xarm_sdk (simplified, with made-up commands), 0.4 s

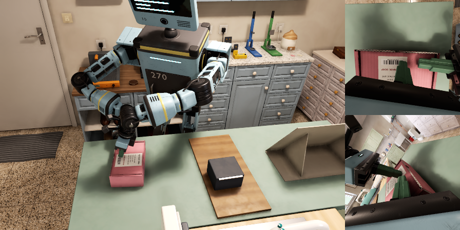R 539 -56 78, 92 34 -20, 14 -76 -63, 0. L 583 -27 79, 5 -25 -97, -97 -23 1, 0. Base. Camera 1277 464 870, -77 -28 -57, -36 93 2
right.set_servo_cartesian([539.1, -56.0, 78.1, -107.8, -48.4, -56.2])
right.set_gripper_position(0)
left.set_servo_cartesian([582.9, -27.4, 79.5, 179.5, -14.9, -76.5])
left.set_gripper_position(0)
base.move(0.0, 0.0, 0.0)

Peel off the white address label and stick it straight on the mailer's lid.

right.set_servo_cartesian([539.1, -55.1, 73.5, -108.9, -48.1, -55.1])
right.set_gripper_position(4)
left.set_servo_cartesian([588.0, -48.1, 78.1, 179.5, -15.2, -76.5])
base.move(0.0, 0.1, 0.0)
